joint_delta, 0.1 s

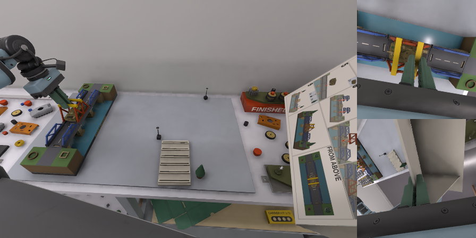R joints 127 62 -83 79 -56 101 -146, 478 -366 1256, 6 51 -86, -7 -86 -51, 3. L joints 88 71 -67 71 -84 90 -79, 480 545 1001, 5 -23 -97, -98 -20 0, 8. Torso joints 481. Base. Head 15 46. Camera 136 19 1404, 67 18 -72, 26 -97 0

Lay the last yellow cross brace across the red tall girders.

R502497501497501500501501 L495496495496494495499498 T499 B500500500
